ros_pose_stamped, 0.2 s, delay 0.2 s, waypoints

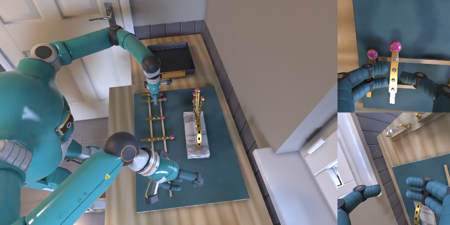R 598 -350 261, 62 -15 -77, -73 26 -64, 40, tips 0 -29 129, 12 28 131, -12 28 130. L 524 149 28, 0 3 -100, 1 -100 -3, 18, tips 0 18 130, 12 -17 131, -12 -17 131. Base. Camera 538 -531 853, 4 59 -81, 100 -10 -2
right_pose: {position: {x: 0.5983, y: -0.3503, z: 0.2606}, orientation: {x: -0.552, y: 0.761, z: -0.257, w: 0.223}}
right_gripper: {position: 0.0397}
right_thumb: {thumb_x: 0.0000, thumb_y: -0.0292, thumb_z: 0.1291}
right_index: {index_x: 0.0115, index_y: 0.0277, index_z: 0.1307}
right_middle: {middle_x: -0.0115, middle_y: 0.0276, middle_z: 0.1304}
left_pose: {position: {x: 0.5235, y: 0.1489, z: 0.0280}, orientation: {x: -1.000, y: -0.006, z: -0.002, w: 0.016}}
left_gripper: {position: 0.0182}
left_thumb: {thumb_x: 0.0000, thumb_y: 0.0184, thumb_z: 0.1299}
left_index: {index_x: 0.0115, index_y: -0.0171, index_z: 0.1309}
left_middle: {middle_x: -0.0115, middle_y: -0.0167, middle_z: 0.1308}
base: {forward: 0.0000, left: 0.0000, turn_left: 0.000}

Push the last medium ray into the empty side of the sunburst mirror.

right_pose: {position: {x: 0.5984, y: -0.3505, z: 0.2604}, orientation: {x: -0.552, y: 0.761, z: -0.257, w: 0.223}}
right_gripper: {position: 0.0393}
right_thumb: {thumb_x: 0.0000, thumb_y: -0.0291, thumb_z: 0.1291}
right_index: {index_x: 0.0115, index_y: 0.0281, index_z: 0.1305}
right_middle: {middle_x: -0.0115, middle_y: 0.0279, middle_z: 0.1302}
left_pose: {position: {x: 0.5234, y: 0.1491, z: 0.0222}, orientation: {x: -1.000, y: -0.005, z: -0.002, w: 0.015}}
left_gripper: {position: 0.0153}
left_thumb: {thumb_x: 0.0000, thumb_y: 0.0154, thumb_z: 0.1299}
left_index: {index_x: 0.0115, index_y: -0.0147, index_z: 0.1308}
left_middle: {middle_x: -0.0115, middle_y: -0.0142, middle_z: 0.1307}
base: {forward: 0.0000, left: 0.0001, turn_left: 0.000}
